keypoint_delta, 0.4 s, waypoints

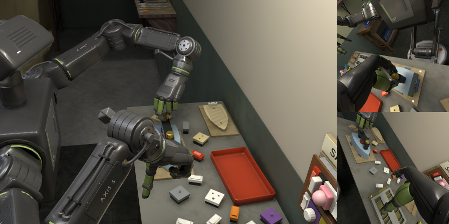R 9 570 592, 0 100 0, 72 0 70, 96, tips 15 -12 123, 23 106 124, 6 106 125, -10 40 66, -21 39 60. L 6 655 985, 0 100 0, 55 0 83, 15, tips 15 -31 125, 24 -61 125, 6 -62 125, -10 -40 60, -21 -40 55. Base. Camera 782, 1 55 84, 100 -3 0

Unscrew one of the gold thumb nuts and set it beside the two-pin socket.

R500500500t500500500i500500500m500500500r500500500l500500500 L500500500475500490524500510t502483495i498509497m500506497r500499496l500499497 B500500500
